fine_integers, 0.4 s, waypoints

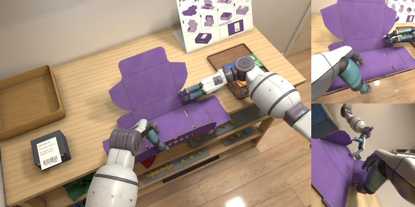R 835 -79 847, 37 63 -68, -27 78 57, 60, tips 21 18 153, 29 99 155, 6 98 154. L 698 125 843, -26 -53 -81, -95 -2 32, 83, tips 22 -5 154, 29 -108 155, 8 -110 153. Base. Camera 272 272 1808, 51 -17 -84, -39 -92 -5
83502,-7859,84717,-1814,25249,9053,6027,2134,1768,15319,2931,9853,15491,572,9818,15433,69830,12510,84288,18791,-16860,2250,8337,2171,-516,15375,2949,-10788,15498,846,-10997,15280,0,0,0

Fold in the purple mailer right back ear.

81905,-6391,85453,2204,25920,4814,6020,2074,1825,15316,2928,9848,15450,571,9807,15430,69367,12370,83350,18744,-16637,1935,8401,2139,-463,15374,2949,-10886,15499,610,-10841,15434,4,0,1
